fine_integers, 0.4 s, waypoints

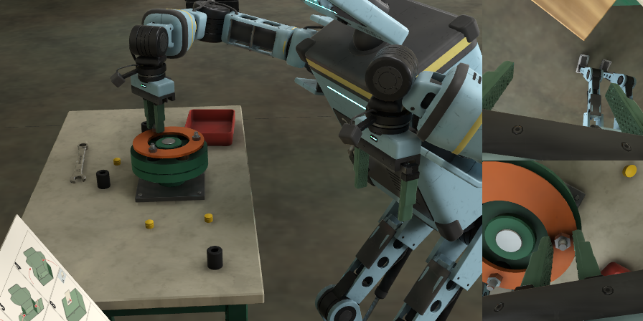R 507 -310 134, 0 -1 -100, 29 -96 1, 25. L 361 393 250, 0 0 -100, 0 -100 0, 110. Base. Camera 993 1224 817, -38 -82 -44, -90 43 -2
50736,-31029,13414,31013,4582,-76,2485,36136,39324,24978,31414,4,57,11000,0,0,0

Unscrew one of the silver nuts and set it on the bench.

50805,-31052,13366,30047,-8949,-32,2484,36124,39298,24974,31415,5,57,11000,0,5,0
